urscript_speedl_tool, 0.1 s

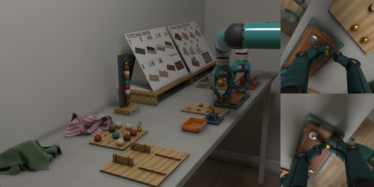R 475 440 1605, 1 100 -1, 100 -1 2, 6, tips 0 -12 144, 12 12 145, -12 11 145. L 363 440 1503, 1 100 0, -99 1 -12, 7, tips 0 13 144, 12 -11 145, -12 -11 146. Base. Camera 484, -1 27 96, 100 3 0

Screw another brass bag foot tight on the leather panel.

speedl(in_tool([0.008, -0.001, -0.006, 0.01, -0.02, 2.21]), a=5) # right
rq_move(255) # right
set_thumb([0.000, -0.011, 0.009]) # right
set_index([0.000, 0.000, 0.000]) # right
set_middle([0.000, 0.000, 0.000]) # right
speedl(in_tool([0.002, 0.007, -0.004, -0.03, 0.07, 2.23]), a=5) # left
rq_move(255) # left
set_thumb([0.000, 0.017, 0.014]) # left
set_index([0.000, 0.000, 0.000]) # left
set_middle([0.000, -0.014, 0.006]) # left
set_base([0.000, 0.000, 0.00])
